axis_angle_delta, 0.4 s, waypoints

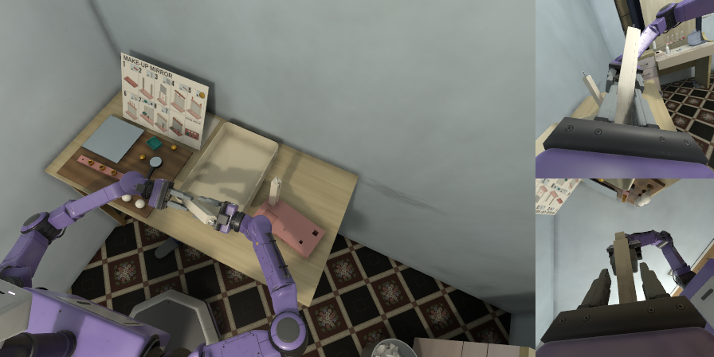R 506 -94 998, 1 100 -1, -86 0 -51, 52. L 505 -49 1000, 0 -100 0, -86 0 -50, 27. Base. Camera 236 -387 1935, 43 11 -89, 33 -94 4

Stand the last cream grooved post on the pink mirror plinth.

right position: 0.0 1.1 0.0; rotation: -0.03 0.37 -0.93 0.1
left position: 0.0 0.0 0.0; rotation: -0.23 0.97 0.05 0.4; gripper: 0.0
